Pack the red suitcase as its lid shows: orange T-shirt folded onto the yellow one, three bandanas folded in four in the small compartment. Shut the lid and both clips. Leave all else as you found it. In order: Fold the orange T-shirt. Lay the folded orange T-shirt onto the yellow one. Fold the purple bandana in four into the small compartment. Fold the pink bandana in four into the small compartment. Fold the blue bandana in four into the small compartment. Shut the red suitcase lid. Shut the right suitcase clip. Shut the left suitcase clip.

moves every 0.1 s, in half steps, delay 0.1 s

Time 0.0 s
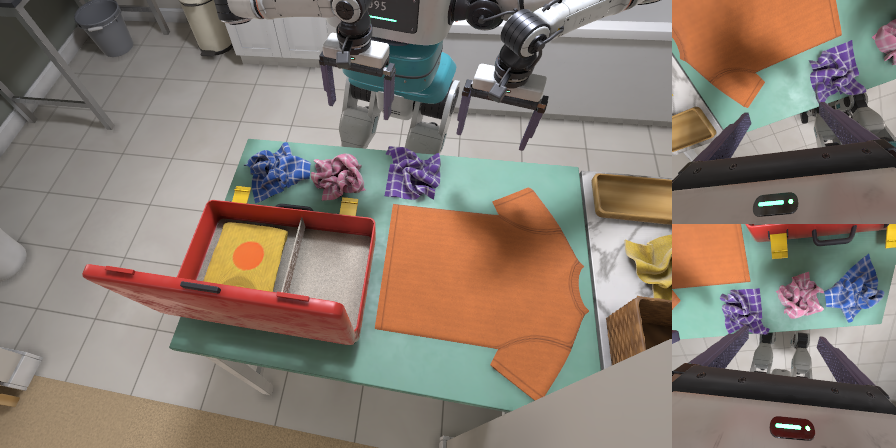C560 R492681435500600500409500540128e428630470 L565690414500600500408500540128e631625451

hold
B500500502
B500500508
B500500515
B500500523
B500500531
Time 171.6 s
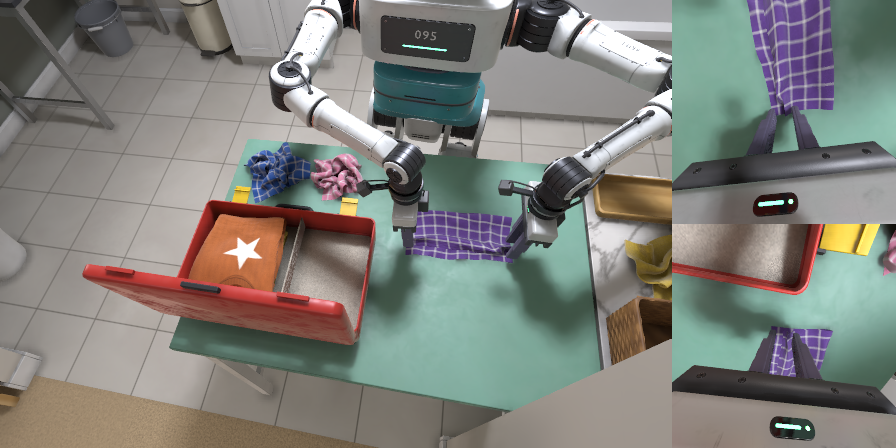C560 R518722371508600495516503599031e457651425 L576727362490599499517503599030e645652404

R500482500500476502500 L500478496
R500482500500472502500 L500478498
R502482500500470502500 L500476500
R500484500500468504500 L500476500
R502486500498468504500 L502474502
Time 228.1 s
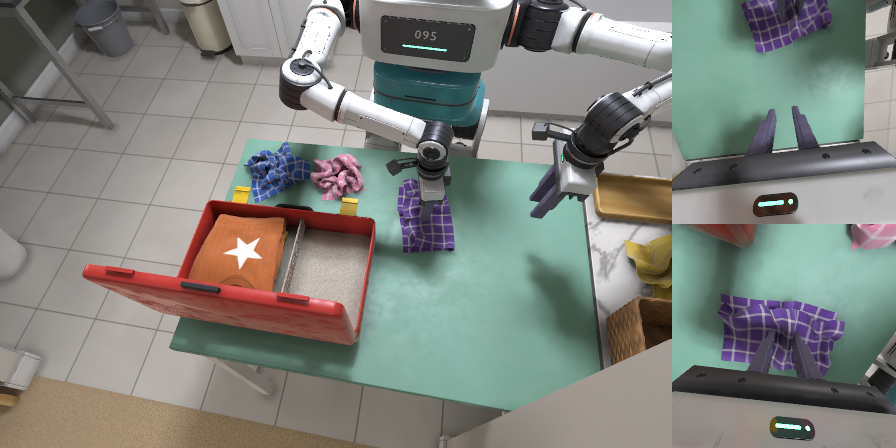C560 R529732393500600500501500600028e462649424 L583698372487599502519500598030e652645412

R500506500500500500495
hold
R500506502500500500494
hold
R498506500500500500496
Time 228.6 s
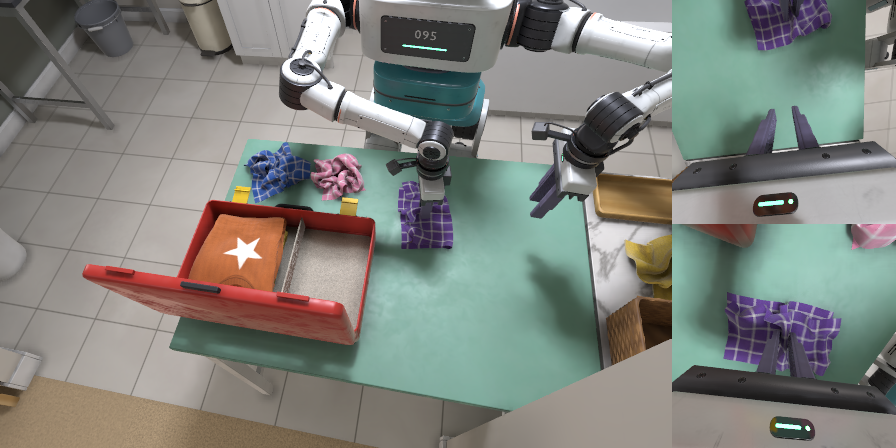C560 R529732393500600500501500600018e462649424 L583698372487599502519500598030e652645412

hold
R498506500500500500495
hold
hold
R498508500
R498508500502500502495
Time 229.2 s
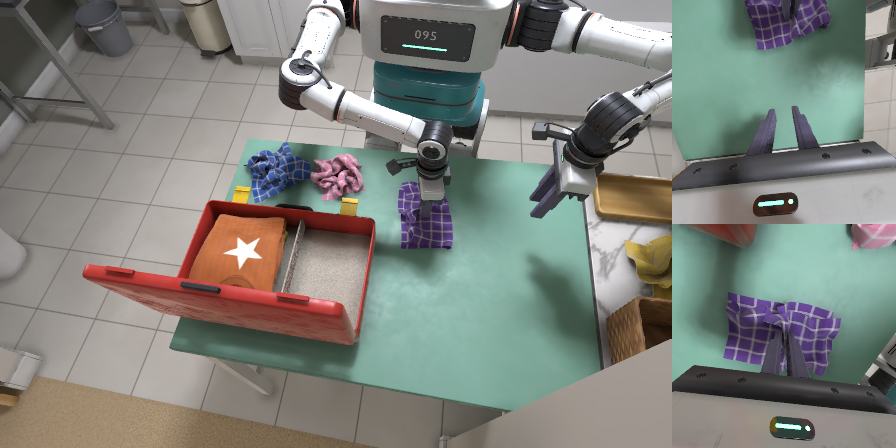C560 R529732393500600499501501600010e462649424 L583698372487599502519500598030e652645412

R498508500502500502495
R500508502
hold
R500506502
R500506502500500500500
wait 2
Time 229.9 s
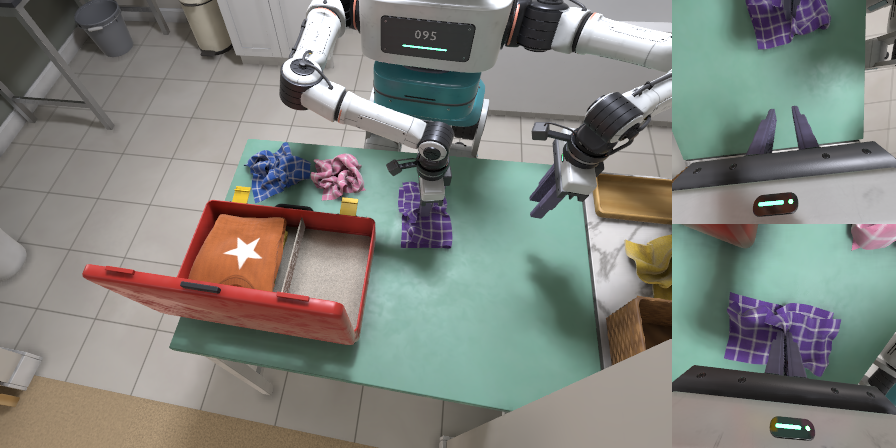C560 R529732393500600500501500600003e463649424 L583698372487599502519500598030e652645412

hold
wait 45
R500490502
R500476502
R500462500
R500456500
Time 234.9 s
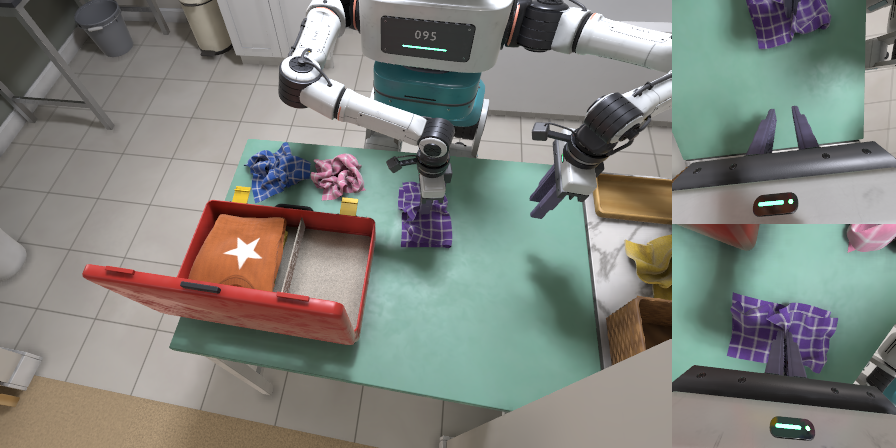C560 R529729393500600500501500600003e462648424 L583698372487599502519500598030e652645412

R500454500500502500500
R500452500
R498450500498502500500
R498448498494504500500
R498446498494504502500
